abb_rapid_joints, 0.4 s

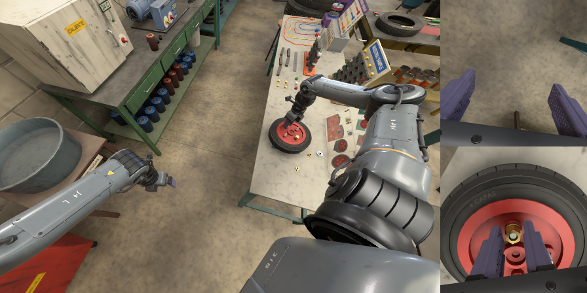R joints -5 87 -24 69 -61 8 -96, 282 -717 97, 0 1 -100, -21 -98 -1, 27. L joints 103 2 -130 85 -49 17 -50, 501 16 160, 0 -4 -100, -71 -71 3, 94. Torso joints 504. Base. Camera 205 -47 818, 33 -34 -88, -72 -69 0
T_ROB_R: MoveAbsJ [-5.2,87.3,-24.4,69.2,-61.2,7.8,-96.2], vmax, fine, tool0;
T_ROB_R: g_MoveTo 27.0;
T_ROB_L: MoveAbsJ [103.4,2.2,-130.4,85.1,-48.9,16.7,-50.4], vmax, fine, tool0;
T_ROB_L: g_MoveTo 94.0;
Set_torso [503.5];
Set_base [0.0,0.0,0.0];

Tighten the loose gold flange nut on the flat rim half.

T_ROB_R: MoveAbsJ [-3.1,88.2,-28.2,70.3,-59.5,8.3,-139.8], vmax, fine, tool0;
Set_base [0.0,-0.1,0.0];
